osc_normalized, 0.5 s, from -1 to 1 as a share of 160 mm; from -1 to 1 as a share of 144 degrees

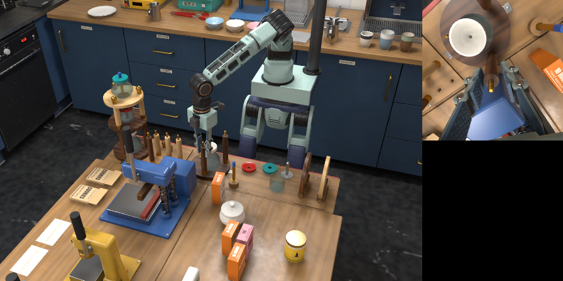R 578 -140 141, 0 0 -100, 34 94 0, 31. Base. Camera 1775 401 1172, -74 -31 -60, -37 93 -3

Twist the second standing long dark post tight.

[-0.001, -0.001, -0.001, 0.000, 0.000, 0.218, 0.55, 0.000, 0.000, 0.000]
